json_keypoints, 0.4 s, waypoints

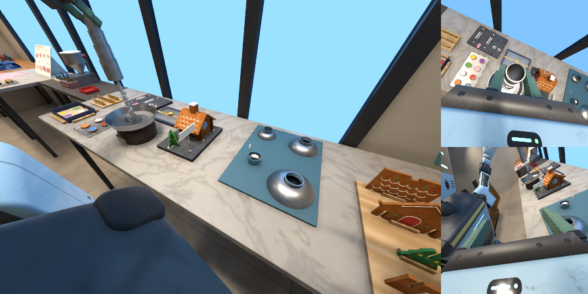R 465 -108 312, -27 94 -18, 93 22 -28, 110. L 409 775 446, 65 27 -71, 39 -92 0, 36. Base. Camera 204 55 439, 58 50 -64, 65 -76 0
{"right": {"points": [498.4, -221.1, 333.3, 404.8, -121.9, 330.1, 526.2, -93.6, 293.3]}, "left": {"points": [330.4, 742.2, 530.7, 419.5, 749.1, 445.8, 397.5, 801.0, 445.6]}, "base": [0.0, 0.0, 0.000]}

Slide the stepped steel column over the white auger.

{"right": {"points": [498.3, -221.1, 333.3, 404.7, -121.9, 330.1, 526.1, -93.6, 293.3]}, "left": {"points": [332.6, 740.9, 407.9, 414.5, 763.6, 322.5, 406.8, 782.0, 322.4]}, "base": [-0.2, 0.2, 0.000]}
